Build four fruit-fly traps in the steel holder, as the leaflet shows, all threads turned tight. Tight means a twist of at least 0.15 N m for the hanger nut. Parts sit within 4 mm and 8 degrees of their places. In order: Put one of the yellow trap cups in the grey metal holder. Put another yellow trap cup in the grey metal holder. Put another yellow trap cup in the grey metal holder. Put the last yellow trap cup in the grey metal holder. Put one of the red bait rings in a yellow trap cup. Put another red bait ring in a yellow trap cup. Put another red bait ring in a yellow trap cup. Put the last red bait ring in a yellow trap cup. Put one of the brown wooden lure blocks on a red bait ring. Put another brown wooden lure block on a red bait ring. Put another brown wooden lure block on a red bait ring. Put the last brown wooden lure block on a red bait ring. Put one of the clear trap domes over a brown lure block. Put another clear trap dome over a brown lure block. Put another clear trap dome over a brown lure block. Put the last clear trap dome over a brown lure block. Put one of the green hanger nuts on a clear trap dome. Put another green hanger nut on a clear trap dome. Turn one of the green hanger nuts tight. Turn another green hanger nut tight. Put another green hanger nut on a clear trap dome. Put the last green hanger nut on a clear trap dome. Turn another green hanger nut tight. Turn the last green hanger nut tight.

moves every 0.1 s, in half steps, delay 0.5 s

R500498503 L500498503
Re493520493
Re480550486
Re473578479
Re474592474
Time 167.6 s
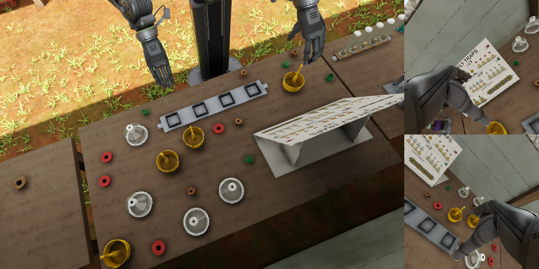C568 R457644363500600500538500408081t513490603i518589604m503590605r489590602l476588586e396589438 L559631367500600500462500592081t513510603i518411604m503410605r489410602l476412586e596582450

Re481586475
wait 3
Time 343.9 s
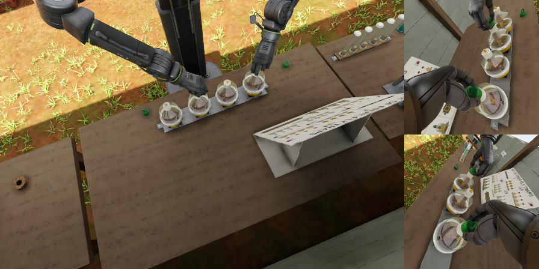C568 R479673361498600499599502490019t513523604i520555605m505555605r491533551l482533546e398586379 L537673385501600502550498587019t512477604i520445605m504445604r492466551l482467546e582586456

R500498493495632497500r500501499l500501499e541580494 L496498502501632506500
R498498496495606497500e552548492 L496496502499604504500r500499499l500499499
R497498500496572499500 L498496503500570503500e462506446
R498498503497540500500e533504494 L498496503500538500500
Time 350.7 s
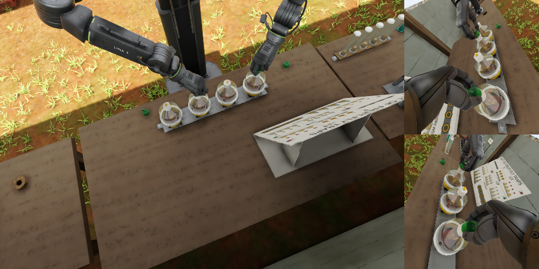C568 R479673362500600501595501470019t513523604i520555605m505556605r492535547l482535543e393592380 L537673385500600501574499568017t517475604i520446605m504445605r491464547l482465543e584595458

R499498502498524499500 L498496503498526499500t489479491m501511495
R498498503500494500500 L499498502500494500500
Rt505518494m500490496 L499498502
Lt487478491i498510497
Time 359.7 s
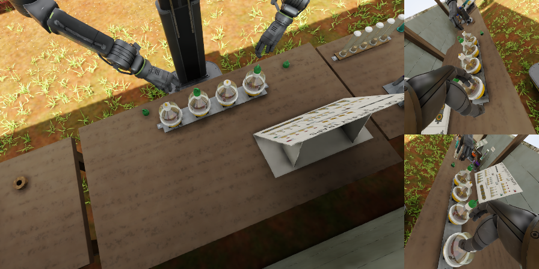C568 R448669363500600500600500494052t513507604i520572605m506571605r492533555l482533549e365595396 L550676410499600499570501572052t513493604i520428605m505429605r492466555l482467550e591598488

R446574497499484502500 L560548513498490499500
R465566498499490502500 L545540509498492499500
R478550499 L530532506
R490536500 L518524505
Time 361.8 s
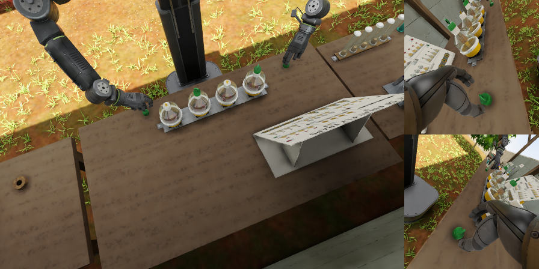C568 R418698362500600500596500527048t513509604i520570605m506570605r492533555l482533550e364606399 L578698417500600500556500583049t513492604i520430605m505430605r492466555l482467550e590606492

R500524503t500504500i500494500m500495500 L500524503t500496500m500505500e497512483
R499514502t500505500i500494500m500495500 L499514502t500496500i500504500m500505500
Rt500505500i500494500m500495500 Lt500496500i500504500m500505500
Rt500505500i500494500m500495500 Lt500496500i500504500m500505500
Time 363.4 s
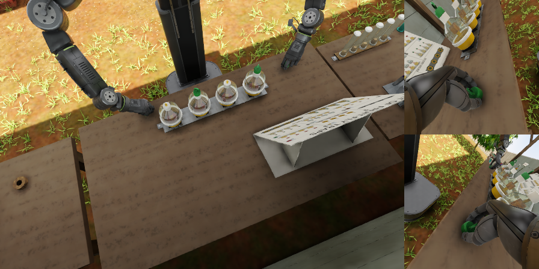C568 R419708361500600500596500528021t513522605i520555605m505556605r492534552l483533548e369613397 L578708417500600500555499583021t513478604i520444605m505445605r492466553l482467549e589612487

Lr500500498l500500498
Rr500501498l500501499
hold
R500490503 L497484500r500499498l500499499
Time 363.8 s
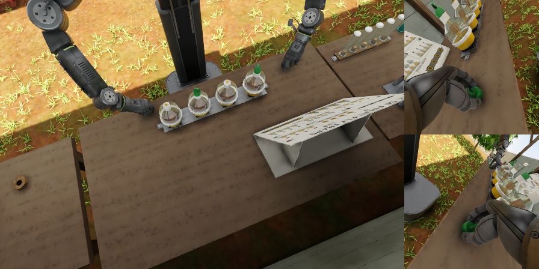C568 R419708361500600500596500528021t513522605i520555605m505555605r492533550l482533545e369613397 L578708417500600500555499583021t513479604i520445605m505446605r492466551l483467546e589612487

R500482503e498484496 L493466500
R500468503500498500500t500510498r499501499l500501499 L476440496
R503456502 L456420493
R511440505500494500500 L430408488
R519430508500490500500 L411404481t501491498r499499499l500499499
R529422511500486500500 L396408474e505460493
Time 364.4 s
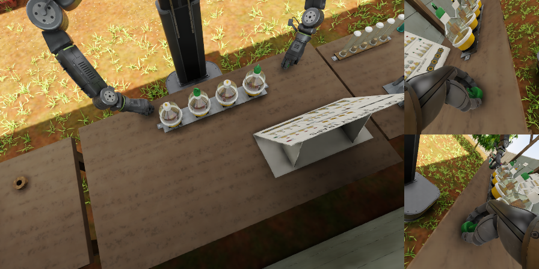C568 R419707361500600500596500528021t513522605i520555605m505555605r492534548l482534544e368612397 L578706417500600500555499583021t513479604i520445605m505446605r492465548l482466544e590610488

R539420510500482500500 L391412467e502478487
R550422506500476500500 L388420458e500486466
R554424499500474500500 L388424451
R559428493500472500500 L387432442
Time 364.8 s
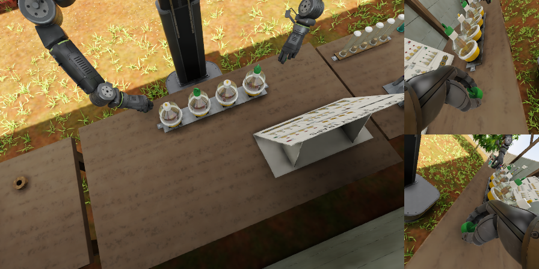C568 R420698362500600499595500531021t512522605i520554605m505555605r491535547l482535543e366607398 L568692415501600500555499583021t513479604i520445605m505446605r492465548l482466544e591601490

R561430486502472501500 L387436435
R563434480500470500500 L387440431
R562438478500470500500e555480460 L390444427
R557444474500472500500e560482459 L391450421498500503500e459490384
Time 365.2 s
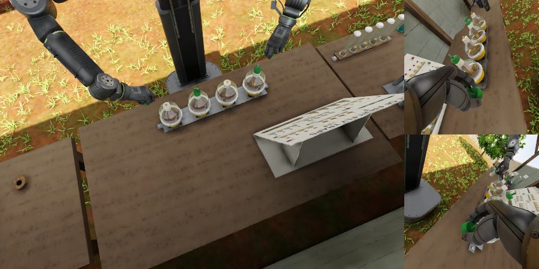C568 R428685362500600499590500543021t512522605i520554605m505555605r491535547l482535543e366602396 L549678408501600501555499583021t513479604i520445605m505446605r491464547l482465543e591598485

R553452474500474500500e564484462 L395460416
R545464471500478500500 L407474413
R540476472500482500500 L423490412
R531488473500486500500 L440508421
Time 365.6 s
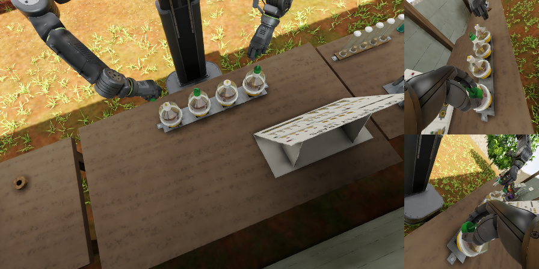C568 R440673359500600499581500559021t512522605i520554605m505555605r491535547l482535543e373599390 L528667395501600501555499583021t513479604i520445605m505446605r491464547l482465543e588597469

R525496478500488500500 L457520436
R516504487 L475526458
R511508495 L488526479
R504506501 L496518492
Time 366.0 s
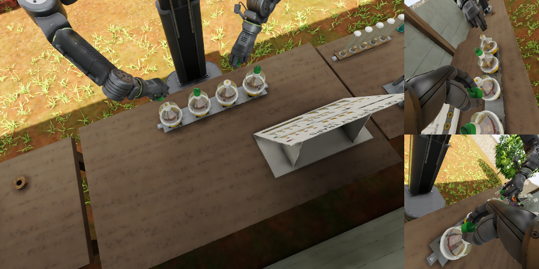C568 R447667353500600500572500569021t512522605i520554605m505555605r491535547l482535543e383596385 L513663380500600501555500583021t513479604i520445605m505446605r491464547l482465543e579596450

hold
hold
L500500503498500499500
hold
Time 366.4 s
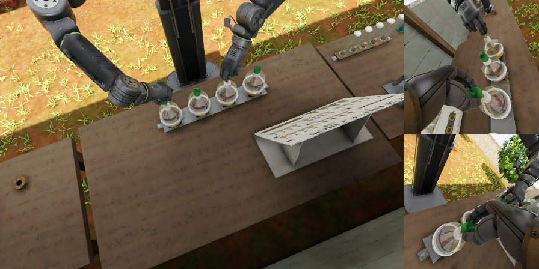C568 R450668350500600500569500572021t512522605i520554605m505555605r491535547l482535543e389598382 L508667373499600501555500583021t513479604i520445605m505446605r491464547l482465543e573599442

hold
hold
hold
hold
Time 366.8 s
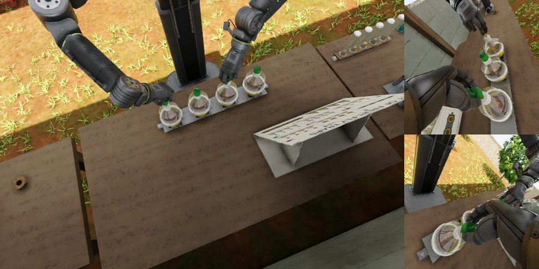C568 R450668350500600500569500572021t512522605i520554605m505555605r491535547l482535543e389598382 L508668372500600500555500583021t513479604i520445605m505446605r491464547l482465543e572600441

R500500503498498499500 L500502503
R499504502498498496500 L500506503502500501500
R499508502496500495500 L502510504
R499512502 L501512506
R500512503 L499514504
R500512503 L499514504
R500512503 L500512503
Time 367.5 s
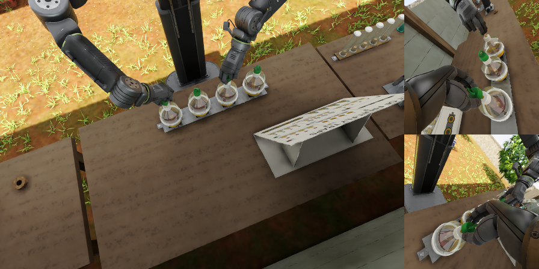C568 R450668350500600499569500572021t512522605i520554605m505555605r491535547l482535543e389598382 L508668372500600500555500583021t513479604i520445605m505446605r491464547l482465543e572600441

R500510503 L500510503
hold
hold
hold
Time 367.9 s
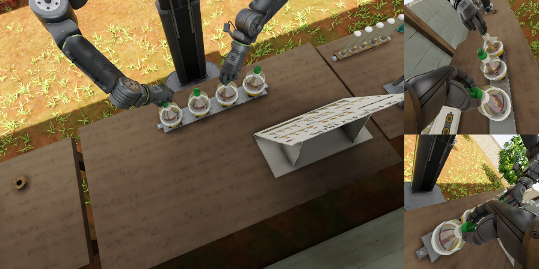C568 R450671350502600498569500572021t512522605i520554605m505555605r491535547l482535543e388600383 L508671373499600501555500583021t513479604i520445605m505446605r491464547l482465543e572601441

R502500504503514502500t501513496i499494499m500493497r500501500 L499498502500508500500t502489497i499505499m500506498
R502500504504534505500t502520494i499491498m500490496 L499500502498520499500t502483495i499508498m500509497
R500500503504570505500t502522492i499489497m500489495e460484516 L499500502498542499500t503480494i499510497m499510496
R500500503500602503500 L500500503500558500500t502479494i499511497m499510496
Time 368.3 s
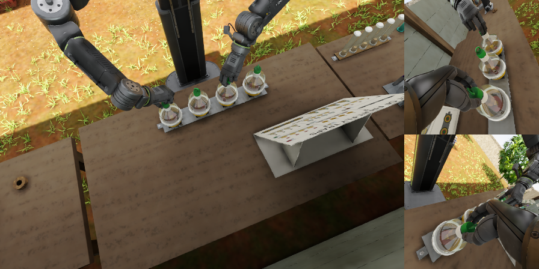C568 R450672350502600498569500572021t512522605i520554605m505555605r491535547l482535543e389600383 L508672373499600500555500583021t513479604i520445605m505446605r491464547l482465543e572602441

R499500502500626500500t503522493i498490497 L499498502500570500500r500499500
R499500502498632499500e439458531 L499498502499574502500e489518492
R502500501500614497500 L496498502499566502500t501480493e484538491
R503500502501590496500 L499498502499554502500
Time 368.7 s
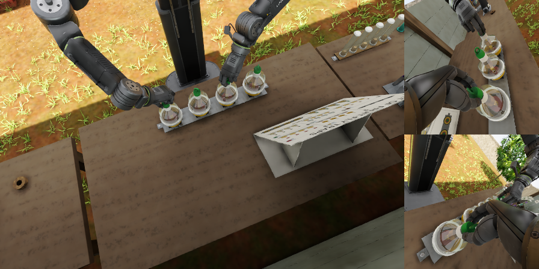C568 R450672350500600499581501559020t512522604i520554605m506555605r491536547l482535543e386600384 L508672373500600500564500577020t514478604i520445605m505446605r491464547l482465543e572601441

R502500501501574496500e508440499 L499500502499544502500
R501500506500566497500e510464497 L500500503500538500500
R501502508501570498500e484512509 L499500502500542500500
R501502506500582500500 L499500502500548500500
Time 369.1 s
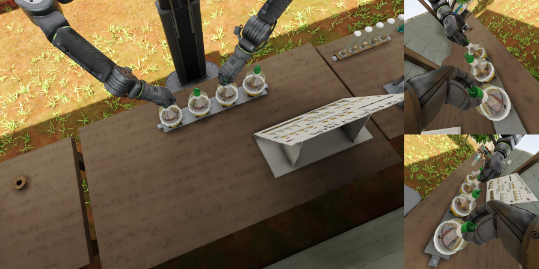C568 R450672350498600500600502491019t513522604i520554605m506555605r491536547l482535543e375593389 L508672373500600500589500546019t514478604i520445605m505447605r491464547l482465543e570604439

R498500499497598500500 L499500502500556500500
R496500495496614499500 L499500502500564500500t500480493
R499500494496626499500 L500498503500570500500
R501500496496624499500e553534469 L500498503500568500500e445500459
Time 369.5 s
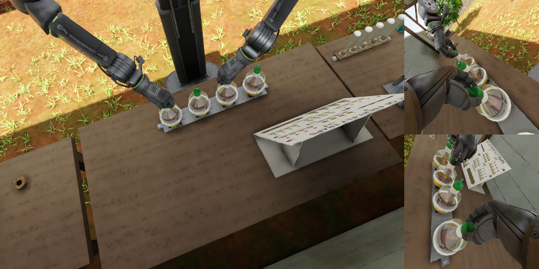C568 R450672350499600501590501456019t513522604i520554605m506555605r491536547l482535543e375587389 L508672373500600500597500526019t514477604i520445605m505447605r491464547l482465543e567608437

R500500497494612501500 L499500504500562500500e447488460
R499500502496576502500 L498498503498542499500
L499498502
R499500502499516502500
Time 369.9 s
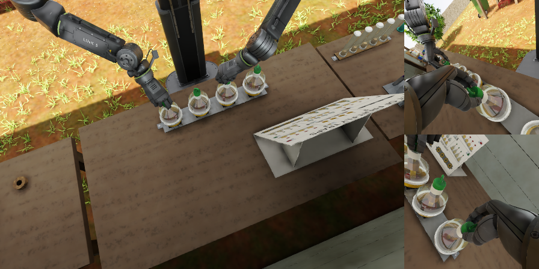C568 R450672350500600502544502410019t512522605i520554605m506555604r491536547l482535543e374596390 L508672373500600500599500488019t514477604i520445605m505447605r491464547l482465543e560611432

L500498503500502500500
hold
R500500503
hold
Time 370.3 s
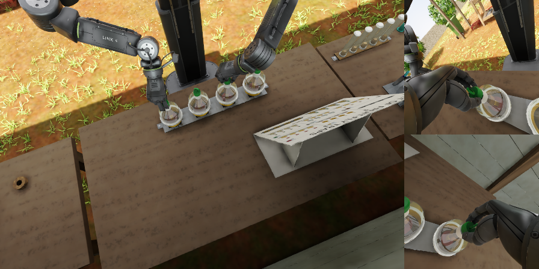C568 R450672350500600500497500400019t512522605i520554605m506555605r491536547l482535543e381599386 L508672373500600500592500461019t513477604i520445605m505447605r491464547l482465543e554609427

R500500503500498500500t502512497i499495498m499495498 L500500503500498500500t500490497i499506498m500505498
R500498503500494500500t500499500i500499500m500499500 L502500504500494500500t500501500i500501500m500501500e503492500
R500498503499480502500i500501500m500501500 L504500505498484499500i500499500m500499500e514490505
R500498503499460502500t500499500i500502500m501502500 L502500504498466499500t500501500i500498500m500498500
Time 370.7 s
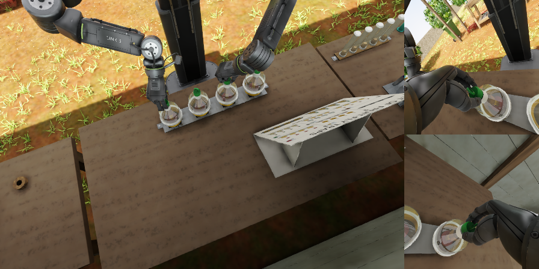C568 R450672350500600500493500400019t512522605i520554605m506555605r491536547l482535543e382599385 L508672373500600500592500460019t513477604i520445605m505447605r491464547l482465543e553609427

R500500503500430500500t500499500i500502500m500502500e462482520 L502500504500440500500t500501500i500497500m500497500
R500500503500400500500t500498500i500503500m500503500 L500500503500412500500t500502500i500497500m500497500e561486542
R500498503500382500500t500494500i500507500m500506500r500500501l500499502 L500498503499396502500t500505500i500494500m500493500r500502502l500500502
R499496504501378498500r500498505l501498503 L499496504499394502500t500504500i500496500r500501502l500501503e556458542
R501496506501382498500t500497500r500499504l501498505 L499496504498400503500t500502500r500502505l501502504
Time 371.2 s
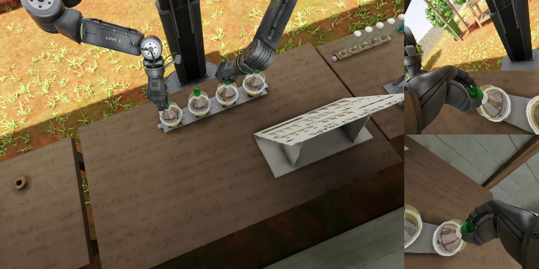C568 R450672350499600500504500400023t513520605i520555606m506556605r491536547l482535543e380599386 L508672373500600500595500468023t513480604i520444605m505445605r491464547l482465543e556608428

R500494500498400496500t500500499l500500503 L500498503498414503500r500500504l501501504e519430508
R501494496496418495500t500501500r500500502l500500503e520466489 L499498502498426503500r500500503l500500503
R500492493496430495500t500501500m499500500 L500498503499434502500r500500502l500500502e484420484
R501494496498430499500r500500502l501499502 L499496504500438503500r500500502e485448487
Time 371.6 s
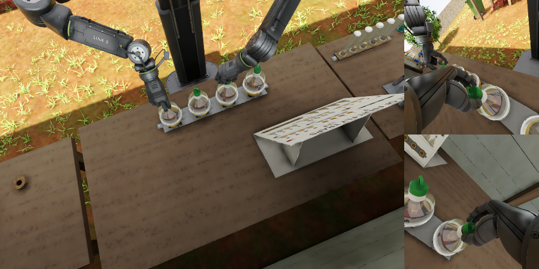C568 R450673350498600501554502416031t513516605i520560606m506561605r491536548l482535544e373594390 L508673373501600500599498514031t513483604i520439605m505440605r491465548l482465544e566604436

R500496503501420498500r500500502l500500501 L497498508502434501500
R501496506501410498500l500500501 L497498505500424503500l500500501
R503496507501400496500e537546479 L500498500499412502500r500500501
R504496505500386497500r500500501 L502496497497398500500
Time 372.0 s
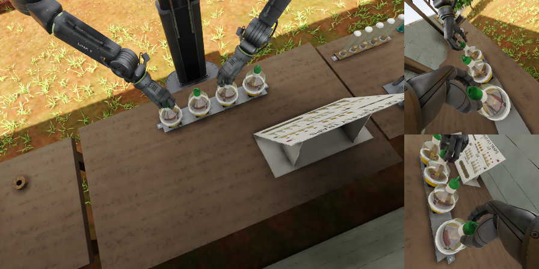C568 R450673351498600500591502458035t513515604i520563605m506563605r491534552l482533548e375587389 L508673373501600500580499560034t513484604i520438605m505437605r491465553l482467548e567591436

R503496502500374497500 L505496496496390499500r500501501
R502498504501376498500e596524460 L502496497496392499500l501500500e470550477
R500498503501392498500r500499501 L501496498496404499500
R500498503500428500500 L500496503497436500500
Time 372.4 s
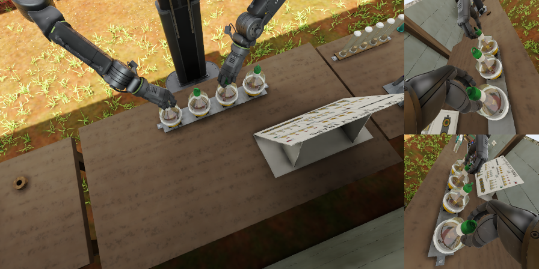C568 R449673350498600500600502504035t513516605i520563605m505563605r492534554l482533550e377596388 L508673374501600502551498586034t513484604i520438605m505437605r491465554l482467549e569593437

R500498503 L500498503498466499500
R500498503499486502500
hold
R500498503 L499500504
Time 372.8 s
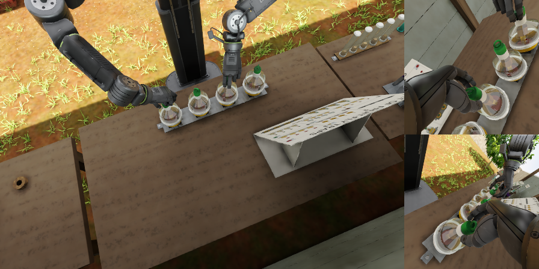C568 R450672350500600500569500572035t513516605i520563605m505563605r492534555l482533550e390600382 L508672373500600500486500599034t513484604i520438605m505437605r491466556l482467550e566602435

Rt500501500i500499500 Lm501501500
R499498504500502503500t500505500i500495500m500495500 L500500503500502500500t500495500i500505500m501505500
R501498506500504503500m500491500 L502500504500504500500
R501498506502508501500t500505500i500494500m500496500 L502500504502506501500m500505500
